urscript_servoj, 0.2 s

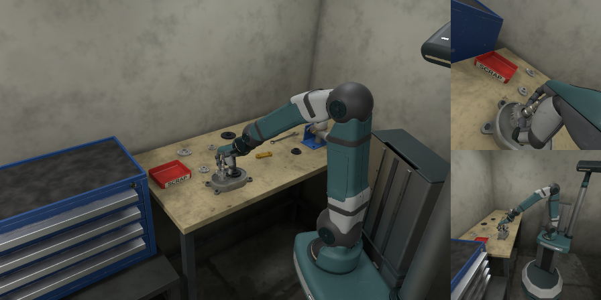R joints 61 1 130 10 13, 305 -392 56, 14 2 -99, 33 -94 3, 13, tips 18 27 107, 17 66 108, 6 45 63. Torso joints 485. Base. Camera 484 622 759, -16 -85 -51, -98 18 1
servoj([1.0591, 0.0125, 2.2619, 0.1782, 0.2231])
rq_move(220)
set_thumb([0.018, 0.027, 0.107])
set_index([0.017, 0.066, 0.108])
set_middle([0.006, 0.045, 0.063])
set_torso([0.485])
set_base([0.000, 0.000, 0.0000])

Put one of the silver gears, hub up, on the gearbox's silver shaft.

servoj([1.0597, 0.0366, 2.2757, 0.1405, 0.2227])
rq_move(255)
set_thumb([0.019, 0.041, 0.100])
set_index([0.020, 0.052, 0.101])
set_base([0.000, 0.000, -0.0004])
